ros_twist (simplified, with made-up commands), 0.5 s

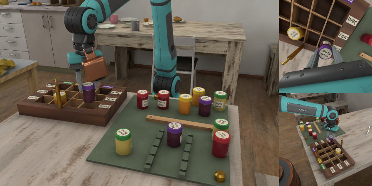R 727 -53 117, 0 0 -100, -73 69 0, 42. Camera 1388 471 467, -82 -40 -42, -44 90 -1

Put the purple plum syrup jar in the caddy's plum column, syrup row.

twist: {linear: {x: 0.000, y: 0.003, z: -0.004}, angular: {x: 0.00, y: 0.00, z: 0.00}}
gripper: {position: 0.039}
